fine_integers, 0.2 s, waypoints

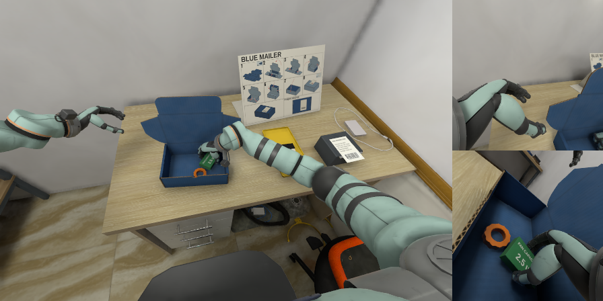R 530 -47 25, 0 0 -100, 60 80 0, 44, tips 12 12 104, 18 68 105, 4 69 105. L 595 216 210, 6 -74 -67, -100 -9 1, 55, tips 13 -6 105, 18 -73 105, 4 -73 105. Base. Head -12 47. Camera 125 -15 620, 59 -14 -80, -21 -98 2
52989,-4694,2501,-9931,-29768,49,4416,1208,1158,10444,1755,6807,10531,393,6862,10525,59479,21582,20999,18104,-16499,8050,5452,1266,-591,10470,1790,-7291,10547,377,-7315,10531,0,0,0,-2087,8193

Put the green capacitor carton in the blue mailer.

53053,-5029,2913,-9933,-29776,49,2949,1235,2856,10167,1689,5682,10405,389,6239,10423,59458,21580,21040,18107,-16508,8056,5459,1262,-544,10487,1795,-7362,10553,372,-7375,10527,13,-9,-2,-2082,8190
